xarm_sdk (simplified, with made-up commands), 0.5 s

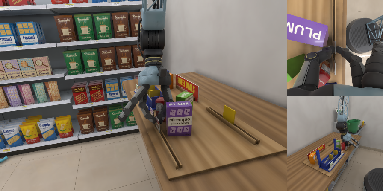R 566 -9 856, -22 -37 -90, -94 33 10, 0, tips 0 -11 175, 30 117 164, 0 9 177, -30 119 162. Camera 303 -426 1126, 44 83 -36, 87 -49 -7
arm.set_servo_cartesian([565.7, -9.4, 856.3, 173.9, -24.7, -106.9])
arm.set_gripper_position(0)
arm.move_thumb(0.0, -10.8, 175.2)
arm.move_index(30.3, 116.6, 163.8)
arm.move_middle(0.0, 9.1, 177.3)
arm.move_ring(-30.3, 119.2, 161.9)

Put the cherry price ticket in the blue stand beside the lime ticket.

arm.set_servo_cartesian([568.0, 3.3, 906.5, 173.9, -24.7, -106.9])
arm.move_thumb(0.0, 7.1, 166.0)
arm.move_index(30.3, 105.3, 172.1)
arm.move_middle(0.0, -20.7, 160.4)
arm.move_ring(-30.3, 109.0, 169.5)
